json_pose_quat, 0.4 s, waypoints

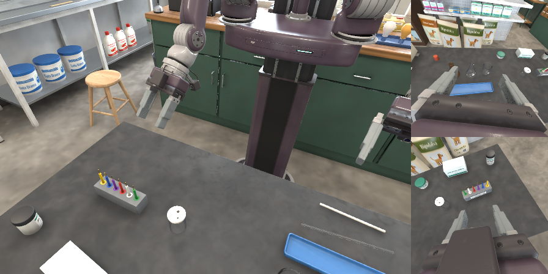R 556 -217 178, 67 -14 -72, -20 -98 1, 60. L 560 294 249, 85 -17 -49, -22 -98 -4, 94. Camera 941 133 542, -68 -34 -65, -46 89 1
{"right": {"position": [0.556, -0.217, 0.178], "rotation": [0.041, 0.924, -0.091, 0.369], "gripper": 0.060}, "left": {"position": [0.560, 0.294, 0.249], "rotation": [0.039, 0.858, -0.103, 0.501], "gripper": 0.094}}

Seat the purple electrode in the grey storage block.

{"done": true}
